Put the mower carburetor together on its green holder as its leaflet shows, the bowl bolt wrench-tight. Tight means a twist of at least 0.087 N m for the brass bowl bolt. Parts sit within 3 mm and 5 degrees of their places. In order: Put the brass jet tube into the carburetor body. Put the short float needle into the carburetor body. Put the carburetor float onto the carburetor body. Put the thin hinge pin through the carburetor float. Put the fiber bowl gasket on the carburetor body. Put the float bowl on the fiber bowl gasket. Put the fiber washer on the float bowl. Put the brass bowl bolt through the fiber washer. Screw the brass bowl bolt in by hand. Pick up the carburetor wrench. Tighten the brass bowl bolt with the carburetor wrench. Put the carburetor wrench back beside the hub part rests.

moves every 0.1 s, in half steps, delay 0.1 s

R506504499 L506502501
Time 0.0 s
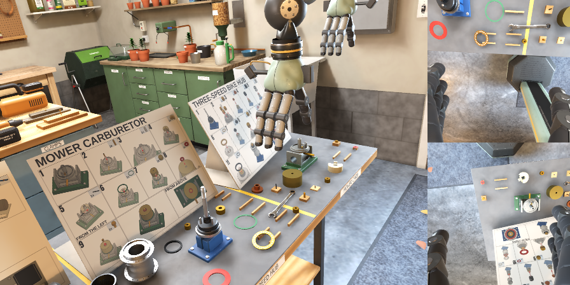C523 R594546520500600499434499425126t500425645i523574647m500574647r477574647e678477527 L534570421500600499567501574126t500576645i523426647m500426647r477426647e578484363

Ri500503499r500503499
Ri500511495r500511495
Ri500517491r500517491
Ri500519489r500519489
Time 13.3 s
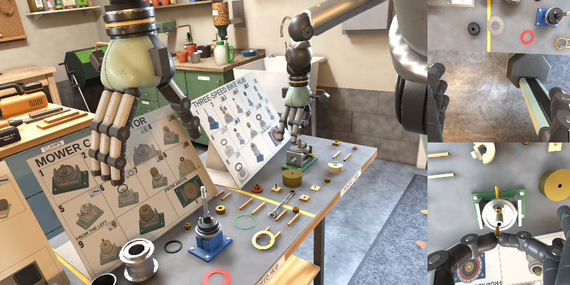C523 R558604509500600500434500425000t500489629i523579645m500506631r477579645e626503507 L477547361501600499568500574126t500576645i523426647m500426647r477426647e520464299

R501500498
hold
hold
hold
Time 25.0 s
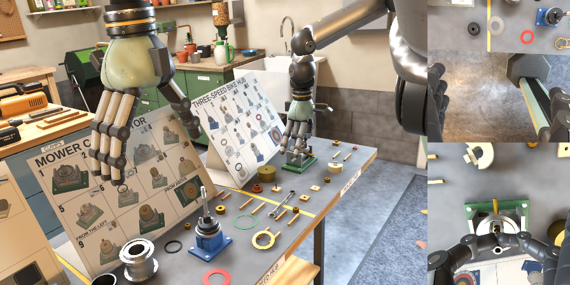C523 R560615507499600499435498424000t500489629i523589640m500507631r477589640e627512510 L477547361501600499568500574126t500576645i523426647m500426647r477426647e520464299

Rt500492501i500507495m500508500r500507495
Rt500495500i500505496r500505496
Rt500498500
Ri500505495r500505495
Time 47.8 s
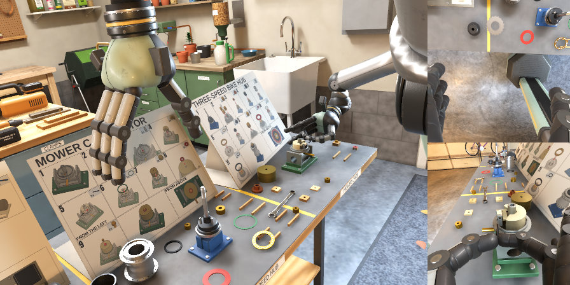C523 R569616515437524426424499565000t500491629i523586642m500505631r477577645e646553509 L477547361501600499568500574126t500576645i523426647m500426647r477426647e520464299

R499498494
hold
hold
R499496496502498500500
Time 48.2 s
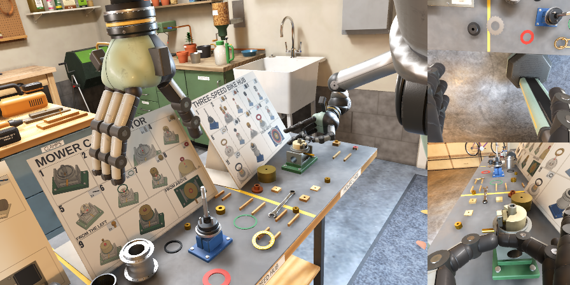C523 R568616514437524426424499565000t500491629i523586642m500505631r477577645e646553509 L477547361501600499568500574126t500576645i523426647m500426647r477426647e520464299

R495496495503494497500
R491496496503492497500
R491496496501494498500
R495496495502496500500
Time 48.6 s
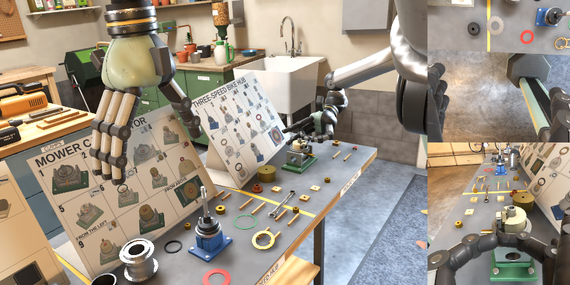C523 R566616514441526424421499561000t500491629i523587642m500505631r477577645e642550510 L477547361501600499568500574126t500576645i523426647m500426647r477426647e520464299

hold
R503498497500500500500
hold
hold
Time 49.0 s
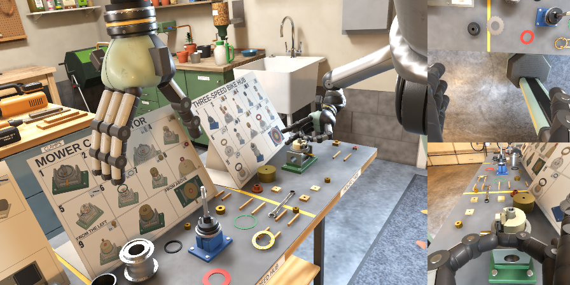C523 R567616514441527424421499561000t500491629i523587642m500505631r477577645e642550510 L478547361501600499568500574126t500576645i523426647m500426647r477426647e520464299

hold
R499498496
R499498494
hold
R501498496
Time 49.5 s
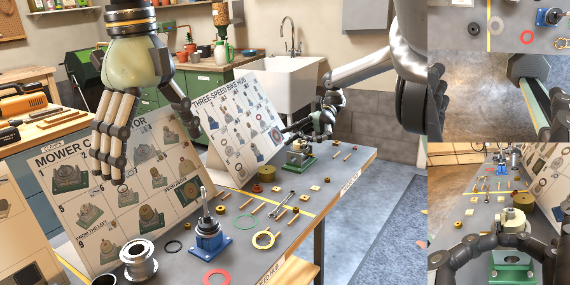C523 R566616513441527424421499561000t500491629i523587642m500505631r477577645e642550510 L477547361501600499568500574126t500576645i523426647m500426647r477426647e520464299

R499498494
hold
R501498498
hold
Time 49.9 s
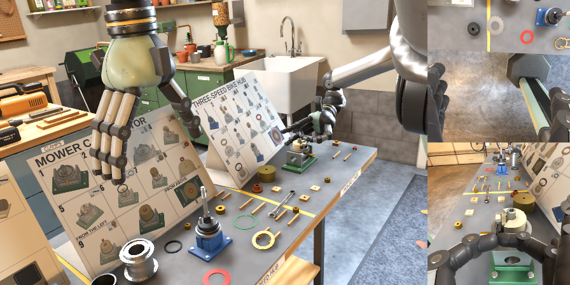C523 R566616513441527424421499561000t500491629i523587641m500505631r477577645e642551510 L478547361501600499568500574126t500576645i523426647m500426647r477426647e520464299

hold
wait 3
R502498500
R502498501
hold
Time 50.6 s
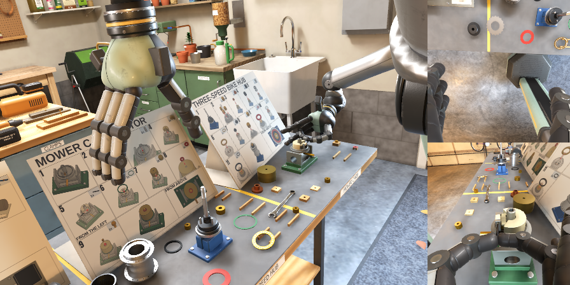C523 R566616514441527424421499561000t500491629i523587641m500505631r477577645e641550510 L477547361501600499568500574126t500576645i523426647m500426647r477426647e520464299

R503496497
hold
hold
hold
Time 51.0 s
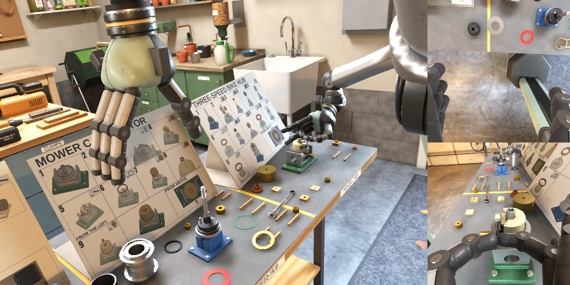C523 R566615514441527424421499561000t500491629i523587641m500505631r477577645e642550510 L477547361501600499568500574126t500576645i523426647m500426647r477426647e520464299

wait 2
R501500496
hold
R499498496
R499498494
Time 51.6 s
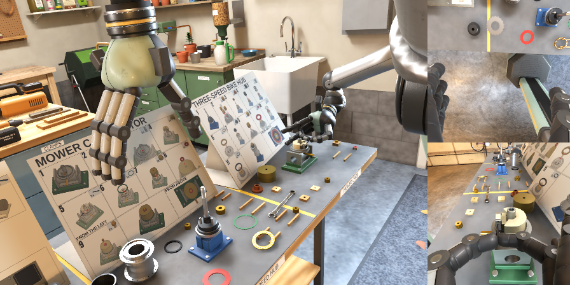C523 R566616513441527424421499561000t500491629i523587641m500505631r477577645e642550510 L477547361501600499568500574126t500576645i523426647m500426647r477426647e520464299

R499498494
R499498494
hold
R501498498
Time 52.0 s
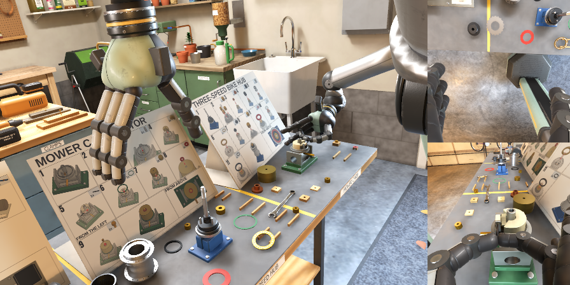C523 R566616513441527424421499561000t500491629i523587641m500505631r477577645e642551510 L478547361501600499568501574126t500576645i523426647m500426647r477426647e520464299

hold
hold
hold
hold
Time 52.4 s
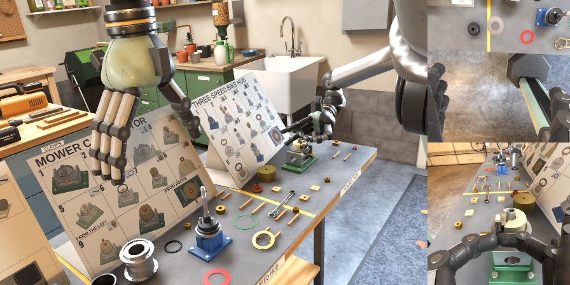C523 R566616513441527424421499561000t500491629i523587641m500505631r477577645e642550510 L477547361501600499568500574126t500576645i523426647m500426647r477426647e520464299

hold
R501498498
R502498500
hold
hold
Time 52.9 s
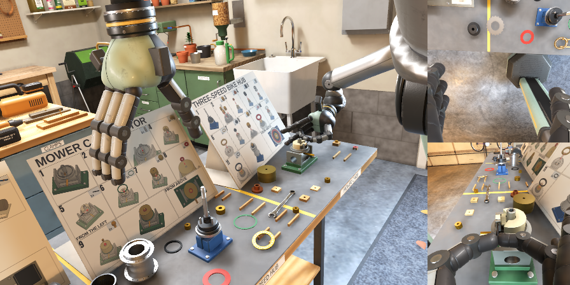C523 R566616513441527424421499561000t500491629i523587641m500505631r477577645e642550510 L477547361501600499568500574126t500576645i523426647m500426647r477426647e520464299

R501496498
hold
hold
hold
R501500498499500502500
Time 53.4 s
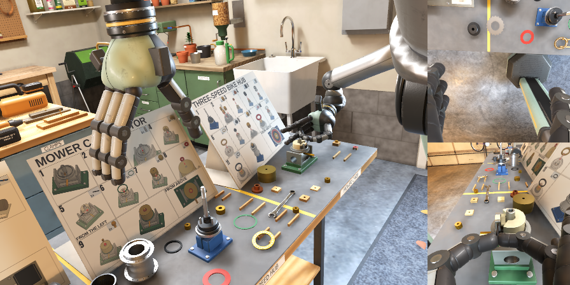C523 R566615513441527424421499561000t500491629i523587641m500505631r477577645e642550510 L477547361501600499568500574126t500576645i523426647m500426647r477426647e520464299

R501500496
R501498494
R501498494500502500500
hold
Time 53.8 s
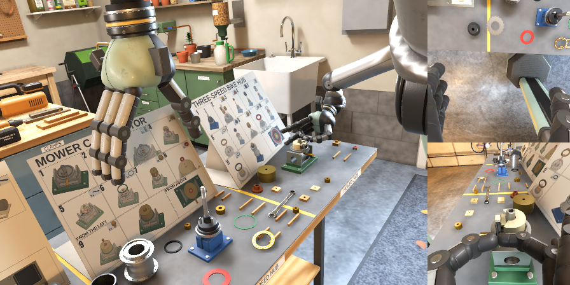C523 R566616513441526424421498561000t500491629i523587641m500505631r477577645e642551510 L477547361501600499568500574126t500576645i523426647m500426647r477426647e520464299

R499498496
R497496495
R496498493
R498498492
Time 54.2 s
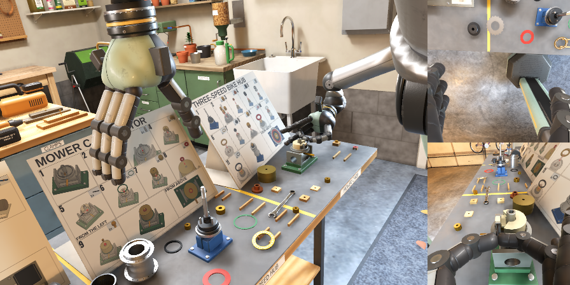C523 R565615512440526424421498562000t500491629i523587641m500505631r477577645e643552510 L477547361501600499568500574126t500576645i523426647m500426647r477426647e520464299

R498498492
R499498494
R499498494
R497498495
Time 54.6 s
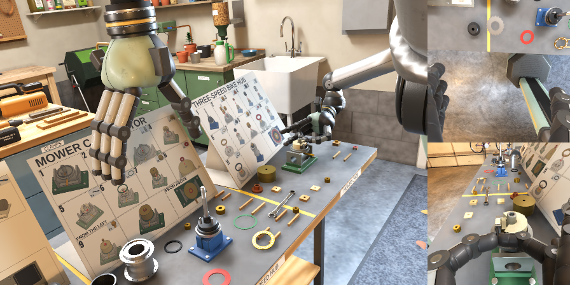C523 R565616512440526424421498562000t500491629i523587641m500505631r477577645e643552509 L477547361501600499568500574126t500576645i523426647m500426647r477426647e520464299

hold
R501498496
hold
hold
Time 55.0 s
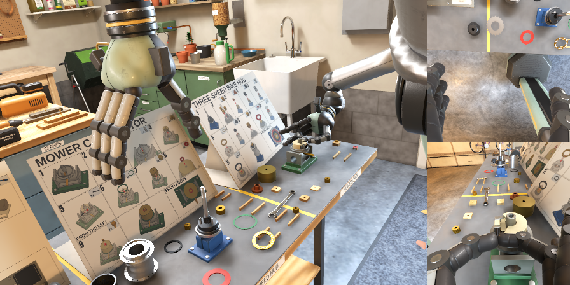C523 R564616511440526424421498562000t500491629i523587641m500505631r477577645e643553509 L477547361501600499568500574126t500576645i523426647m500426647r477426647e520464299

Rt500503498i500501499m500496498
R501498498t500499500i500501500m500499500
Rm500501500
Rt500497500i500507495m500505500r500511494
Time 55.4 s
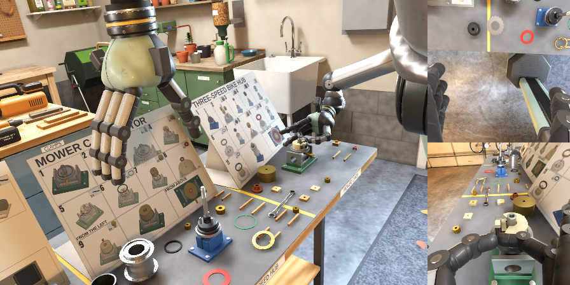C523 R564616511440526424421498562000t500490629i523586642m500505631r477577645e643552509 L477547361501600499568500574126t500576645i523426647m500426647r477426647e520464299

Rt500493500i500510493m500508500r500517491
Ri500510493m500508500r500516490
Rt500496500i500509493m500506500r500514490
Ri500506495m500505501r500510492
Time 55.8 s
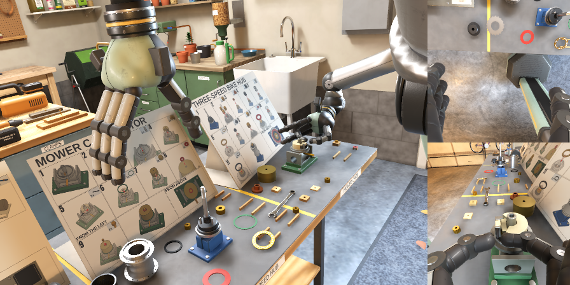C523 R564616511440526424421498562010t500485629i523596635m500512630r477593636e643552509 L477547361501600499568500574126t500576645i523426647m500426647r477426647e520464299

Ri500505496
Ri500503497m500503501
Rm500503501r500502499
Ri500503498
Ri500504496
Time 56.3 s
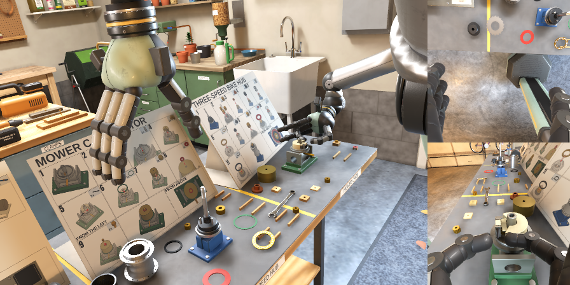C523 R564616511440526424421498562013t500484629i523600632m500515630r477602629e643552509 L478547361501600499568500574126t500576645i523426647m500426647r477426647e520464299

Ri500502498
Ri500501499
Rt500499500m500504502
R507498503t500495500m500508502
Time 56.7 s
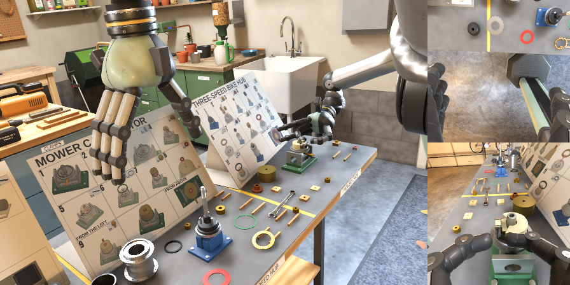C523 R564616511440526424421498562014t500484629i523603629m500515630r477602629e643552509 L478547361501600499568500574126t500576645i523426647m500426647r477426647e520464299

R513496511500498500500t500492500m500513501
R509484512507490496500t500489500m500511500
R503470505516478490500t500488500m500509499
R495466497525466484500t500488501m500508501
